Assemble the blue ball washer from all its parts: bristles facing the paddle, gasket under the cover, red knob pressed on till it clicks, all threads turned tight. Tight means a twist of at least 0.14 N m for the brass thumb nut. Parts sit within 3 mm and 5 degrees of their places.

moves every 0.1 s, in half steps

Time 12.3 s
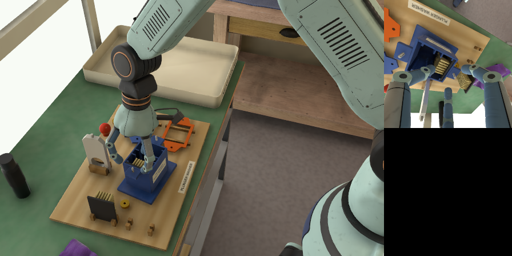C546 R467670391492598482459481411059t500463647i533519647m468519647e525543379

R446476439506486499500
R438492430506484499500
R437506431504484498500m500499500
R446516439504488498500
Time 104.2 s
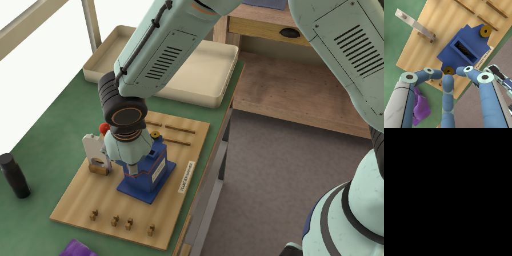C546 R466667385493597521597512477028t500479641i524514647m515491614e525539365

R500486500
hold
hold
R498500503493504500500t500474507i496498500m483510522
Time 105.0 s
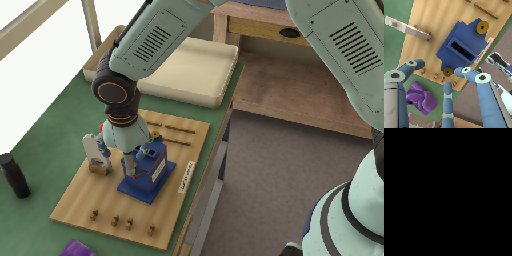C546 R466666386498600506593504464054t500440647i520512647m482510646e525539369

R498500509482514497500t500495500
R499502504490508497500t500500499
Rt500506500
Rt500511500
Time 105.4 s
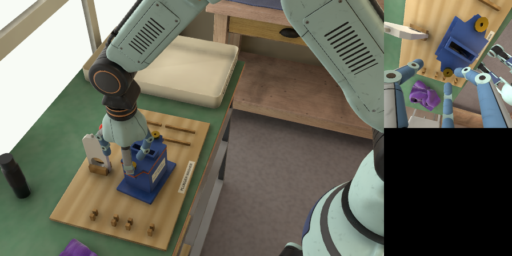C546 R466666387500600500591500459054t500441646i520512647m481511647e524541372

Rt500515500
Rt500513500
Rt500512500
Rt500512500
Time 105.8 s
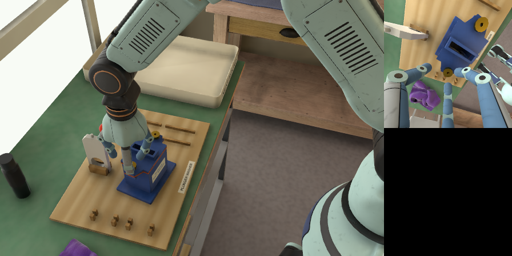C546 R466666387500600500591500459043t500457647i520512647m481511647e524541372

Rt500512500
Rt500512500
Rt500512500
Rt500503499i495497498m505497498
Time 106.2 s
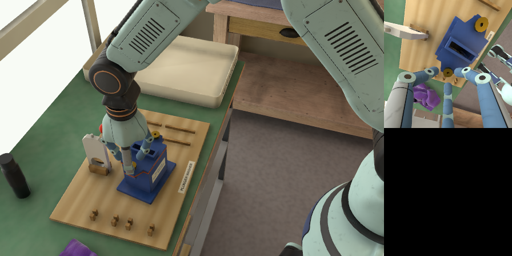C546 R466666387500600500591500459033t500472647i520512647m481511647e524541372

Rt500512495i482490491m517490491
R500504500t500504499i496497498m504498498
R500514500t500512496i490494494m510494494
R500520500t500499503i511506505m489506505
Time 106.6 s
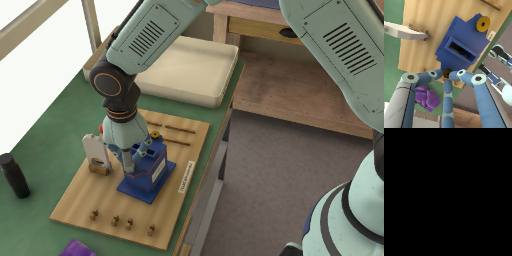C546 R466668387500600500591500459010t500482643i509505642m491505641e524542372

R500520500i510506504
R500516500
Ri511506505m492504503
Ri513507507m498501501
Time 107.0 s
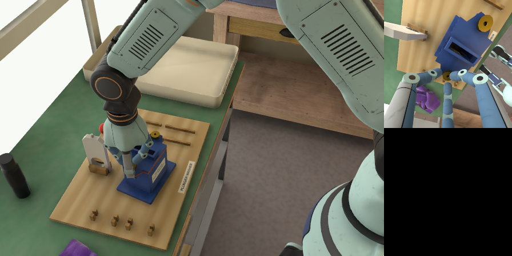C546 R466669387500600500591500459022t500478647i511506641m481511647e523543372

Ri515508508
Rt500502500m501499500
R500510500500504500500t500506500i506503506m505497500
R502510501500512500500i505502506
R502510501499540502500t500505500i504502505m505497500
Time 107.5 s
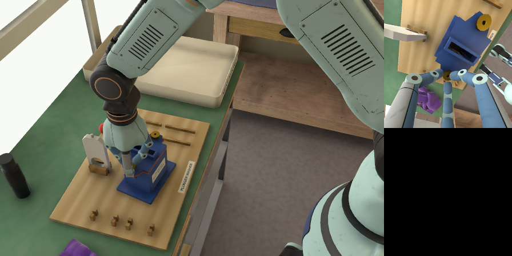C546 R466669387500600501590500457018t500481647i511506642m483510647e523542372

R500512500499580502500t500501500i504502505
R498512499498604499500t500502499i507503504m502499499
R498512499498610499500t500505498i503501503m506497497
R498512499500612500500t500507497i501500502m508496496
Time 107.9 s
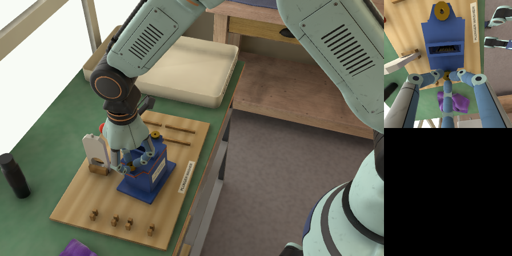C546 R466669387500600500541500409014t500483647i510506642m486508647e523543372

R500512500500612500500m506496497
R500512500500612500500
R500512500500612500500
R500512500500612500500
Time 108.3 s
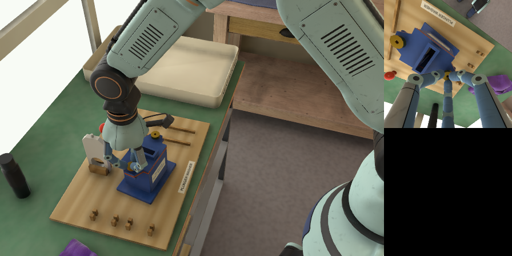C546 R466669387500600500460500409013t500484647i510505642m487508646e523543372

R500512500500612500500
R500512500500612500500
R500512500500614500500
R500512500500612500500
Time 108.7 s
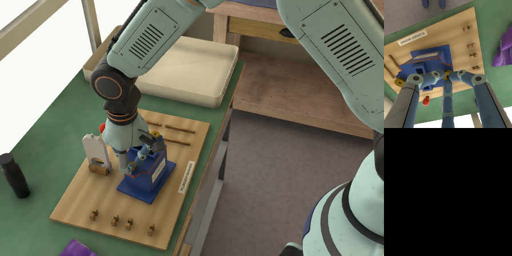C546 R466669387500600500405500469012t500484647i510505642m487508646e523543372

R501512498500612500500
R501512498500612500500
R500512500501612498500
R500512500500614497500
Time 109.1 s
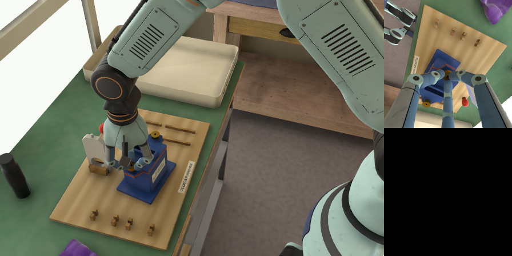C546 R466669387499600500408499540012t500484647i509505642m487508646e523543372

R501512498500612500500i500501502
R501512498500612500500
R501512498500612500500
R501512498498612499500
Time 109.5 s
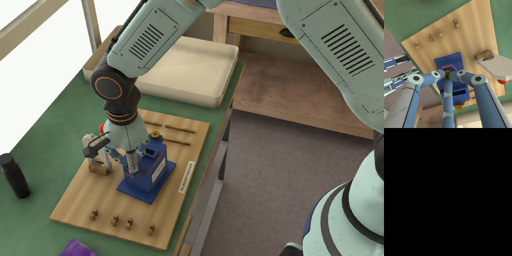C546 R466669387500600501479499598012t500484646i509506642m487508646e523543372

R501512498498612499500
R501512498500612500500
R501512498500612500500
R501512498498612499500
